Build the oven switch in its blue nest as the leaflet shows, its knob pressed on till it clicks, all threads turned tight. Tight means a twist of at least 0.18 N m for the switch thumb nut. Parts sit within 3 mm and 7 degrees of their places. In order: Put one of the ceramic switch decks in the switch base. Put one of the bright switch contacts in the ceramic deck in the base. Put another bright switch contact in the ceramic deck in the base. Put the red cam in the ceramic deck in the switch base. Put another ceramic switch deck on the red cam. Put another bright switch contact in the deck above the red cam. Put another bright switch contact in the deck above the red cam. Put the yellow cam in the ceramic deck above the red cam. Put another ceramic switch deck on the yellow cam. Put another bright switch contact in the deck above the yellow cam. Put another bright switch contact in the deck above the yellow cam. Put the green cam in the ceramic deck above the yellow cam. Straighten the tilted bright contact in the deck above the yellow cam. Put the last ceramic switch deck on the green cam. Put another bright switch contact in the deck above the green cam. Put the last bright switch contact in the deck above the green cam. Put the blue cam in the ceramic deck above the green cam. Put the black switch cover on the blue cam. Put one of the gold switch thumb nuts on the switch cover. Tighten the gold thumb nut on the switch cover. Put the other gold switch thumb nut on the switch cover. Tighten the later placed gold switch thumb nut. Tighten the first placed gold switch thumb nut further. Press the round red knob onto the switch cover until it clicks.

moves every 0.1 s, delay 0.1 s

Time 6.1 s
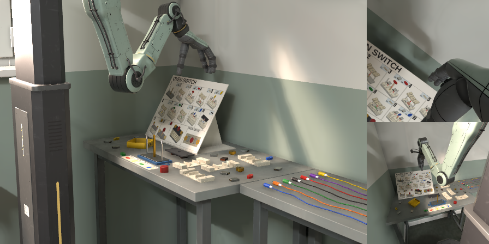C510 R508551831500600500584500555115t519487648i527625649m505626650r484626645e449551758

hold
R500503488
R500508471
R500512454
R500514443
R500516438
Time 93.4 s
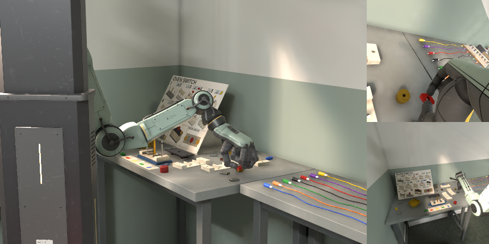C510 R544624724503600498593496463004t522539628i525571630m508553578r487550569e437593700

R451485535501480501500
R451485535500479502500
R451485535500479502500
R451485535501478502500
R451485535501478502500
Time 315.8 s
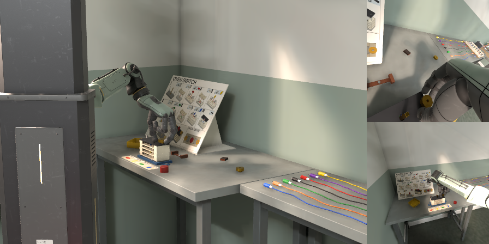C510 R479607765499600500595501468030t519531649i530581650m508581650r487549580e412558693

R500500499500466500500
R500500500501467500500
R500500500501470499500
R500500499501473499500
R500500499501475500500
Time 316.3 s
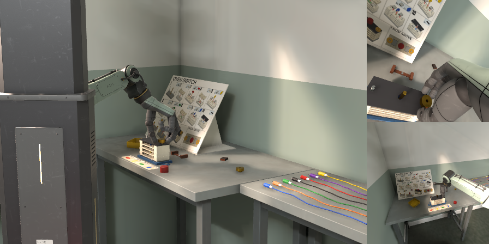C510 R479607765500600500595500532031t519531649i530581650m508581650r487549580e404557680

R500500499501475500500
R501500500500475500500
R500500500500475500500
R500500500500475500500
R500500499500475500500
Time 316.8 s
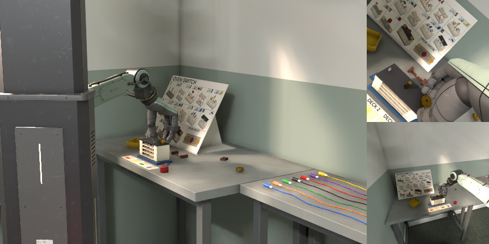C510 R479607765500600500569500572031t519531649i530581650m508581650r487549580e401557679

R501500499500474500500
R501500500500473500500
R500501500500471500500
R501500500500470500500
R501500499500468501500t500504500i500497500m500498500
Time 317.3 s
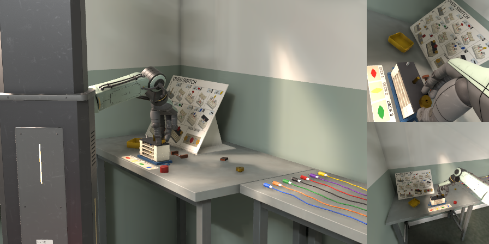C510 R479607765500600500525500597031t519531649i530581650m508581650r487549580e406558685

R500500499499463501500t500506500i500495500m500496500
R500500500499459500500t500506500i500495500m500496500
R501500501499456500500t500506500i500494500m500496500
R501501501499453501500t500500499i500499499m500496500
R501500501499458501500i500500499m500499500
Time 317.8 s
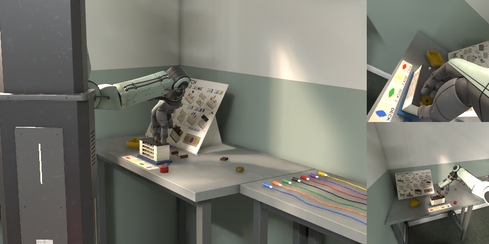C510 R479607765501600500455500589021t520536649i531576650m508577650r487549580e423556696

R500500500499477501500t500506498i500497499r500500499
R499500499499500501500t500509499i500495500r500500496
R499500499499525500500
R499500499500542500500t500506499i499496499m500499499r500500496
R498500499500546500500t502506499m500498499r500500497
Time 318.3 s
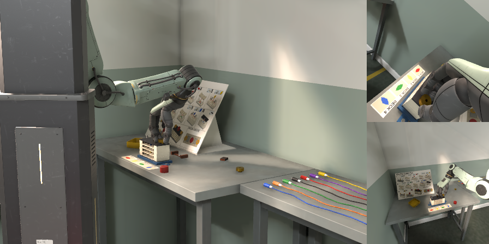C510 R479607765500600499436500577019t519537649i531575651m508576650r487549576e430555700

R499500500500545500500r500501497
R499500501500542499500
R499500500500537499500r500501498
R499500500501533499500
R500500500501531499500
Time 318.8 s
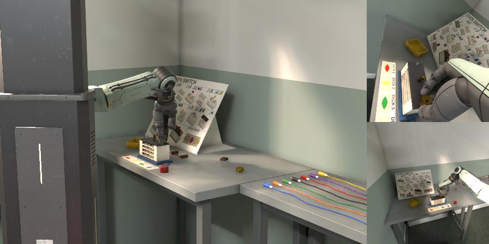C510 R479607765499600499510501599019t518537649i531575650m508576649r487550572e410558688

R500500500500530499500
R500500501500528499500
R499500501500526499500
R499500501501525499500t503506498
R500500501501525499500
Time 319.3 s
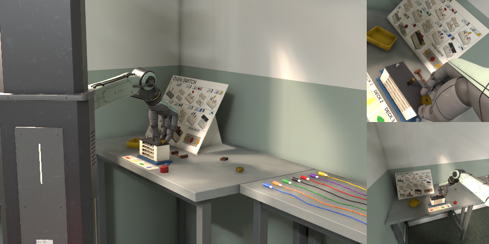C510 R479607765499600500561501579019t519537649i531575650m508576649r487550571e401557680

R500500501500525500500
R500500501500525500500
R500500501500525500500
R500499501499525500500
R500499501499527500500
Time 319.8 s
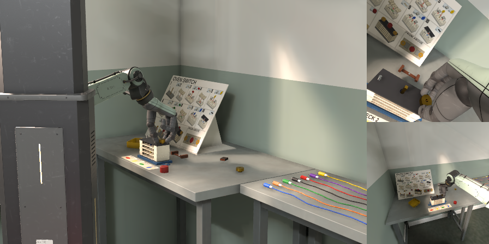C510 R479607765499600501590500543019t519537649i531575650m508576649r487550571e403557678

R500500501500531500500
R500500501500532500500
R500500501499533500500
R500500501499538500500
R500500501499542501500
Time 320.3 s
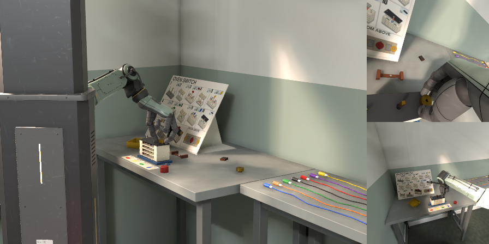C510 R479607765500600501599500487019t519537649i531575650m508576649r487550571e409558687

R500499501499534501500t501503500i500498500m500499500
R500499501499517500500t500499500i500499500m500499500
Ri500501500m500501500
Rt500499500
Rt500499500i500502500m500501500
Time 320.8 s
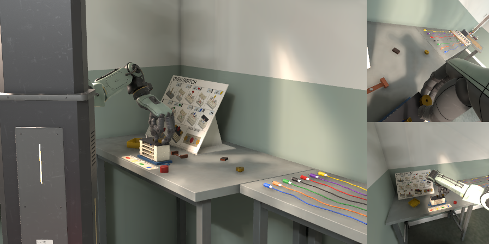C510 R479607765501600501583500444021t519536649i531575650m508576650r487550571e415557700

Rt500499500m500502500
Rt500497500i500503500m500503500
hold
Rm500501500r500499502
Rr500499505
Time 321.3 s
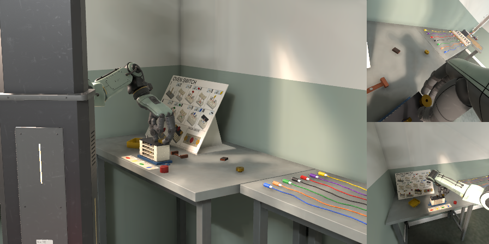C510 R479607765501600500583500444027t519533649i531579650m508580650r487550571e415557700

Rr500499506
Rr500500505
Rr500500503
hold
hold
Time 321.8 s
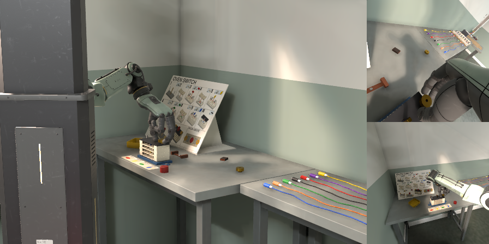C510 R479607765501600500583500444028t519533649i531580650m508580650r487549579e415557700

R500500500500481501500t500498500i499502500m500501500r500500501
R500501500500463501500
R499500498500459500500
R499499498501463499500
R500500498501466499500
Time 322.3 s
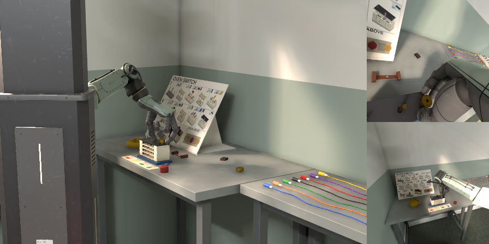C510 R479607765499600500599501490031t519531649i530581650m508581650r487549580e410558690

R500500500500467499500
R500500500500470499500
R500500499501473500500
R500500499501474500500
R500500499501475500500
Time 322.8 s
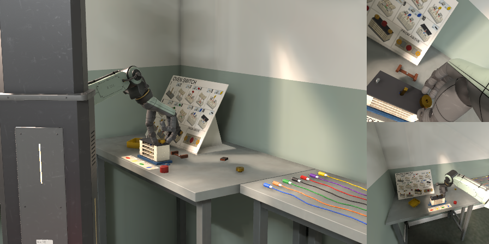C510 R479607765499600500589501545031t519531649i530581650m508581650r487549580e403557679

R500500500501475500500
R500500500500475500500
R501500499500475500500
R501500499500475500500
R500500500500475500500
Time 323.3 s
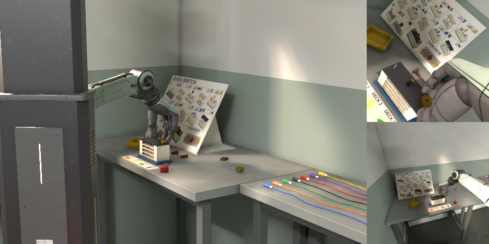C510 R479607765499600500558500581031t519531649i530581650m508581650r487549580e401557680

R500500500500473500500
R500500500500470500500
R501500500500469500500
R501500499500468500500t501503500i500496500m500498500
R501500499499464501500t501506500i500493500m500495500
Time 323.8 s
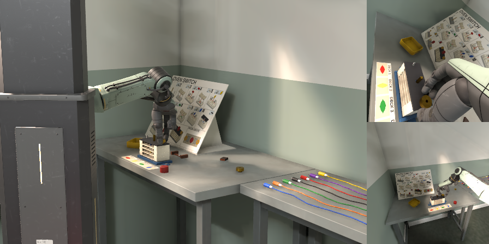C510 R479607765500600500507500600031t519531649i530581650m508581650r487549580e408558687

R500501500499460501500i500493499
R501501501499456500500t500505500i500493499m500495500
R501500500499453500500t500501500i500498500m500499500
R501499500499458501500t499504498i500498499m500499499r500500498
R500500500499477501500t499505498r500500496
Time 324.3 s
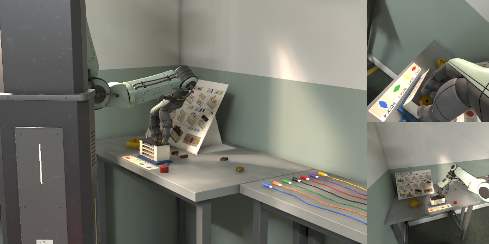C510 R479607765501600501434500575021t520535649i531575650m508576650r487549580e428555699

R500500500499500501500t499506498i500496499m500497499
R499499500499525500500t499505499r500500496
R499500500499542500500m500498500r500500497
R499500499500546500500i499498500r500501497
R500500499500544499500
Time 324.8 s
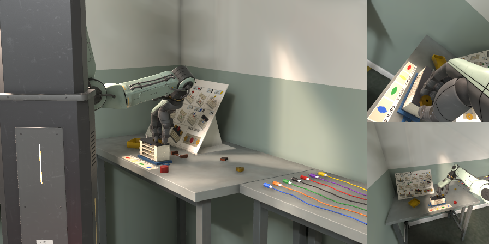C510 R479607765499600499460500591020t519536648i531573650m508576650r487549574e425556697

R500500500500541499500t502506499i499497499m500497499
R500500500500536499500r500500499
R500500500500532499500
R499500500501530499500
R499500500501529499500
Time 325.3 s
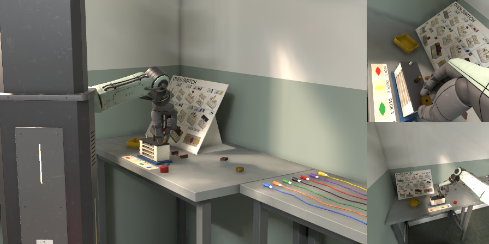C510 R479607765499600500528501596019t519536649i531574650m508576650r487550572e407558686

R500500500500527500500
R500500500500525500500
R500500500500525499500
R499500500500525499500
R499500500500525500500
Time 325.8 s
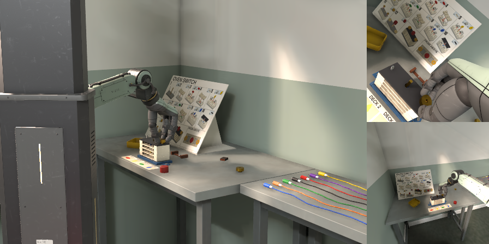C510 R479607765500600500571500570019t519536649i531574650m508576650r487550572e401557679

R500500500500526500500
R500500500500526500500
R500500500500525500500
R500500500500527500500t502505499m500496498r500501499
R500500500500530500500
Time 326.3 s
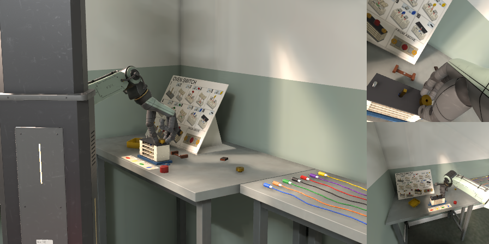C510 R479607765500600501596500529019t519537649i531574650m508576650r487550572e404557679

R500500501500532501500
R500500501500533501500
R500500501499537500500
R500500501499542500500
R500499501500534501500t501503500i500498500m500499500
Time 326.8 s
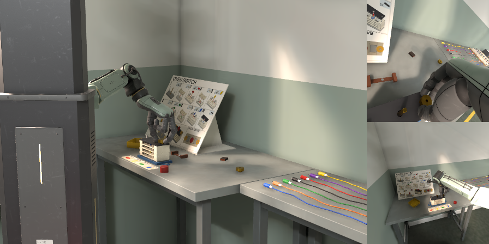C510 R479607765501600501593499464019t520536649i531574650m508576649r487551571e411558691

R500499501500516501500t499500500i500499500m500499500
Rt500499500i500501500m500500499
Rm500500499
Rt501499500i500502500m500501500
Rt500498500m500501500
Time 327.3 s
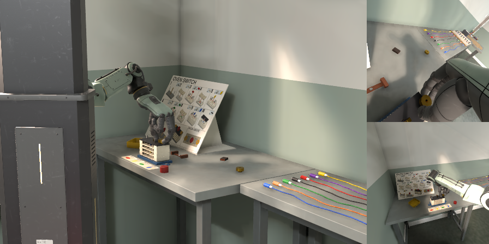C510 R479607765501600501583500444022t520535649i531575650m508577649r487551571e415557700

Rt500497500i500503500m500503500
Rt500498500m500503500
hold
Ri500502500m500499500r500499504
Rm500499500r500499506
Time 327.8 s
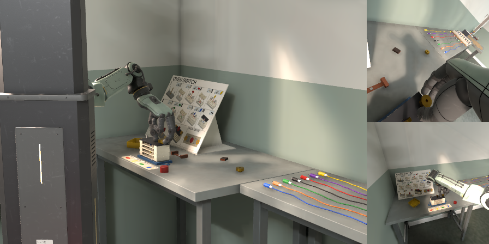C510 R479607765500600501583500444028t520533649i531579650m508581650r487551571e415557700

Rr500499506
Rr500499504
Rr500499503
hold
R500500500500491500500t500499500i499501499m500502500
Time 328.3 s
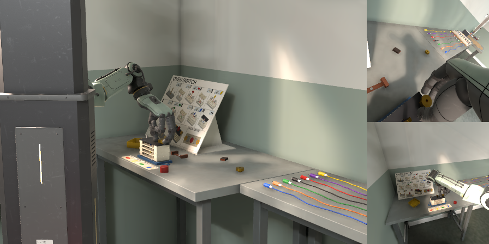C510 R479607765500600501583500444028t520533649i531580650m508580650r487548579e415557700

R500501499500473500500
R499501498500461500500
R499499498500461500500t500499500
R499499499500464499500
R500500500501466499500
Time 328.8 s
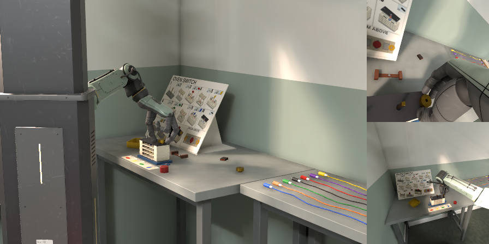C510 R479607765499600500600501496031t520531649i530581650m508581650r487548579e410558688

R500500500501469500500
R500500500501472500500
R500500500501474499500
R500500499501475499500
R501499500500475500500
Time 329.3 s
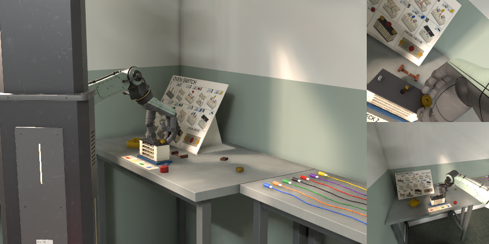C510 R478607765500600500587500550031t520531649i530581650m508581650r487548579e403557678

R501500500500475500500
R501500500500475500500
R500500499500475500500
R500500499500475500500
R501500499500474500500
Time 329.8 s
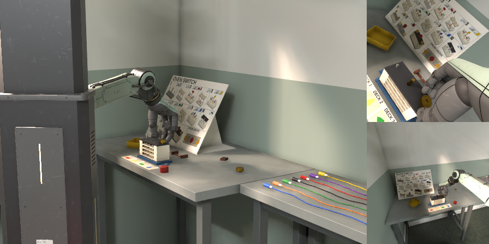C510 R479607765500600500554500584031t520531649i530581650m508581650r487548579e401557680

R501500500500472500500
R501500500500470501500
R500501500500469501500t500501500i500501500
R500500500500466500500t500505500i500497500m500496500
R500500500499461500500t500506500m500495500
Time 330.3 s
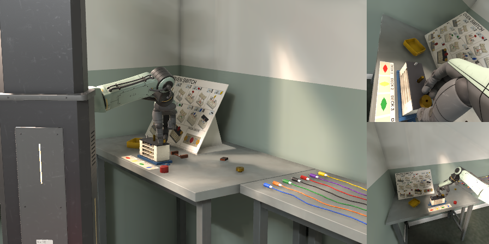C510 R479607765500600501501499600031t520532649i530581650m508581650r487548579e410558688

R501500500499458500500t500505500i500497500m500495500
R501500500499455501500t500505500i500496500m500495500
R501500501499452501500t499500499m499500500
R501500501499466501500i500496501m500501500
R500500501499488501500t499503499i500501500m500499499
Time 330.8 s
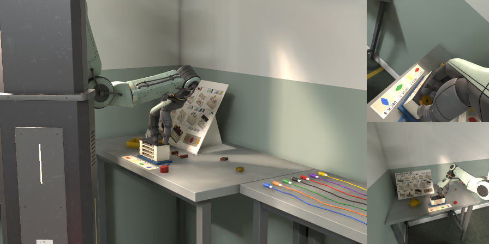C510 R479607765500600501428500569022t521535649i531576650m508577650r487548579e430555700

R499500500499514500500t500508499i500499499m500496499r500500499
R499500499499536500500r500500496
R499500499500545500500t501507499
R498500500500545500500t502507499r500500496
R498500500500543499500r500500497
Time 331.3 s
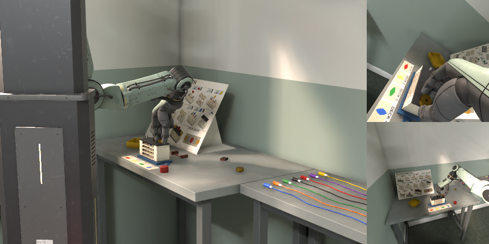C510 R479607765499600499467500594021t519536649i531576650m508576650r487548576e423557696

R498501500500539499500r500501497
R499500500501535499500t503507498
R499500500501532499500
R499500501500531499500r500501499
R499500501500528500500
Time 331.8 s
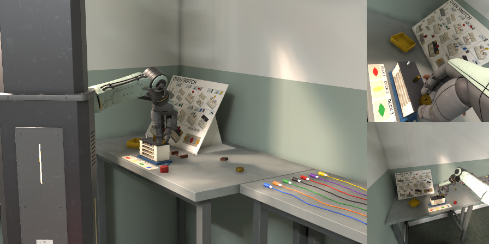C510 R479607764499600500533501594020t520537649i531576650m508576650r487549572e406558685

R499500501501526500500
R499500501501526499500
R499500501500526499500
R499500502500526499500
R499500502500526499500
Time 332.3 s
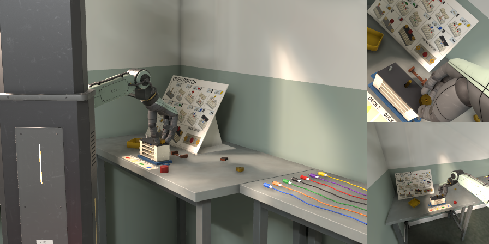C510 R479607764499600500574500567020t520537649i531576650m508576650r487550572e401557679

R500500501500526500500
R500500501500525500500
R500500502500526499500
R500500502500529499500
R500500502500532500500
